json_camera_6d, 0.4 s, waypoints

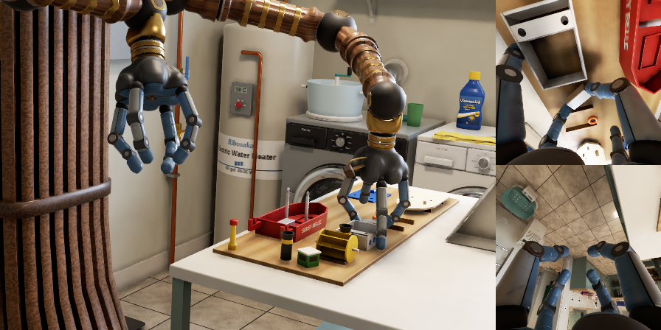R -154 -11 1234, 12 95 -28, 94 -20 -27, 56, tips 0 -38 179, 38 0 179, 0 38 179, -38 0 179. L 281 126 1655, -6 94 35, -100 -5 -1, 44, tips 0 32 178, 126 0 172, 0 -32 178, -122 0 174. Base. Camera 498, 6 -97 -22
{"right": {"position": [-0.154, -0.011, 1.234], "rotation": [0.317, 0.232, 0.920, 0.941, -0.198, -0.274], "gripper": 0.056, "thumb": [0.000, -0.038, 0.179], "index": [0.038, 0.000, 0.179], "middle": [0.000, 0.038, 0.179], "ring": [-0.038, 0.000, 0.179]}, "left": {"position": [0.281, 0.126, 1.655], "rotation": [-0.005, 0.346, -0.938, -0.998, -0.053, -0.015], "gripper": 0.044, "thumb": [0.000, 0.032, 0.178], "index": [0.126, 0.000, 0.172], "middle": [0.000, -0.032, 0.178], "ring": [-0.122, 0.000, 0.174]}, "base": [0.000, 0.000, 0.000]}

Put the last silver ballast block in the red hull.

{"right": {"position": [-0.154, -0.011, 1.235], "rotation": [0.317, 0.231, 0.920, 0.941, -0.199, -0.274], "gripper": 0.056, "thumb": [0.000, -0.038, 0.179], "index": [0.038, 0.000, 0.179], "middle": [0.000, 0.038, 0.179], "ring": [-0.037, 0.000, 0.179]}, "left": {"position": [0.283, 0.081, 1.647], "rotation": [-0.022, 0.344, -0.939, -0.998, -0.058, 0.002], "gripper": 0.029, "thumb": [0.000, 0.018, 0.171], "index": [0.117, 0.000, 0.176], "middle": [0.000, -0.011, 0.167], "ring": [-0.117, 0.000, 0.176]}, "base": [0.000, 0.000, 0.000]}
